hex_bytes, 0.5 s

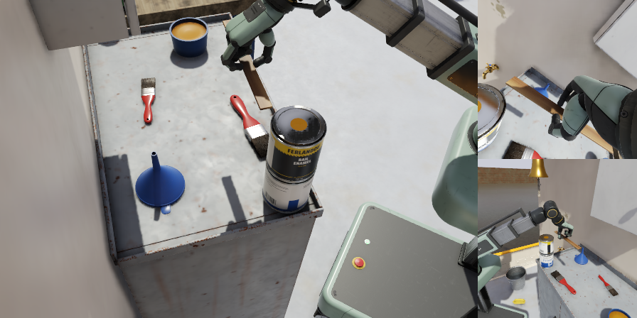R 31 596 685, 0 100 0, -94 0 -33, 10, tips 18 29 107, 18 63 108, 6 45 63, -10 43 56. Camera 877, 2 79 61, 100 -2 0

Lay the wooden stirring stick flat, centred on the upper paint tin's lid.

CF26227D5800800800FFF800800800800800800800800800800800800
